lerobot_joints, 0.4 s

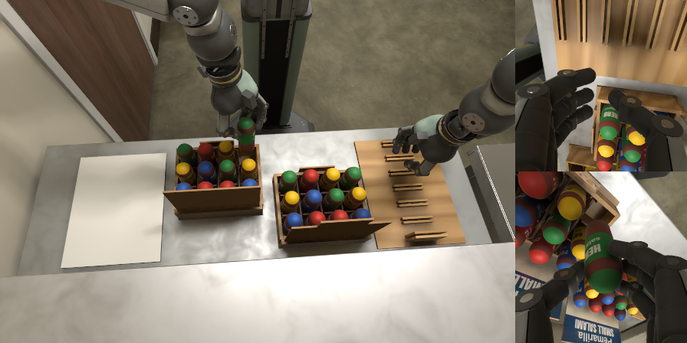R joints 87 46 -102 127 -68 -15 34, 419 -135 208, 10 18 -98, -70 72 6, 34, tips 0 -24 144, 23 16 145, 0 28 147, -23 17 145. L joints 95 36 -118 95 -69 10 -34, 500 230 172, -16 0 -99, 99 -2 -16, 15, tips 0 17 145, 23 -15 146, 0 -15 146, -23 -15 146. Torso joints 924. Base. Camera 767 -141 769, -39 4 -92, 8 100 1
{"right_j1.pos": 86.8, "right_j2.pos": 46.0, "right_j3.pos": -102.1, "right_j4.pos": 127.0, "right_j5.pos": -68.1, "right_j6.pos": -14.6, "right_j7.pos": 34.0, "right_grip.pos": 27, "right_thumb_x.pos": 0.0, "right_thumb_y.pos": -23.9, "right_thumb_z.pos": 144.1, "right_index_x.pos": 23.0, "right_index_y.pos": 16.0, "right_index_z.pos": 144.6, "right_middle_x.pos": 0.0, "right_middle_y.pos": 27.8, "right_middle_z.pos": 147.0, "right_ring_x.pos": -23.0, "right_ring_y.pos": 17.2, "right_ring_z.pos": 145.2, "left_j1.pos": 95.2, "left_j2.pos": 36.0, "left_j3.pos": -118.4, "left_j4.pos": 94.5, "left_j5.pos": -69.2, "left_j6.pos": 9.6, "left_j7.pos": -33.9, "left_grip.pos": 12, "left_thumb_x.pos": 0.0, "left_thumb_y.pos": 16.9, "left_thumb_z.pos": 144.7, "left_index_x.pos": 23.0, "left_index_y.pos": -14.6, "left_index_z.pos": 146.1, "left_middle_x.pos": 0.0, "left_middle_y.pos": -15.4, "left_middle_z.pos": 146.4, "left_ring_x.pos": -23.0, "left_ring_y.pos": -15.3, "left_ring_z.pos": 146.2, "t1.pos": 923.7, "forward.pos": 0.0, "left.pos": 0.0, "turn_left.pos": 0.0}

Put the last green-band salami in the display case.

{"right_j1.pos": 81.7, "right_j2.pos": 44.8, "right_j3.pos": -104.0, "right_j4.pos": 123.7, "right_j5.pos": -64.1, "right_j6.pos": -19.5, "right_j7.pos": 30.1, "right_grip.pos": 15, "right_thumb_x.pos": 0.0, "right_thumb_y.pos": -10.4, "right_thumb_z.pos": 139.8, "right_index_x.pos": 23.0, "right_index_y.pos": 14.4, "right_index_z.pos": 143.8, "right_middle_x.pos": 0.0, "right_middle_y.pos": 9.9, "right_middle_z.pos": 142.0, "right_ring_x.pos": -23.0, "right_ring_y.pos": 14.1, "right_ring_z.pos": 144.1, "left_j1.pos": 95.2, "left_j2.pos": 36.1, "left_j3.pos": -118.4, "left_j4.pos": 94.5, "left_j5.pos": -69.2, "left_j6.pos": 9.6, "left_j7.pos": -34.0, "left_grip.pos": 12, "left_thumb_x.pos": 0.0, "left_thumb_y.pos": 16.6, "left_thumb_z.pos": 144.6, "left_index_x.pos": 23.0, "left_index_y.pos": -14.5, "left_index_z.pos": 146.2, "left_middle_x.pos": 0.0, "left_middle_y.pos": -15.5, "left_middle_z.pos": 146.4, "left_ring_x.pos": -23.0, "left_ring_y.pos": -15.4, "left_ring_z.pos": 146.1, "t1.pos": 923.9, "forward.pos": -0.1, "left.pos": -0.1, "turn_left.pos": 0.0}
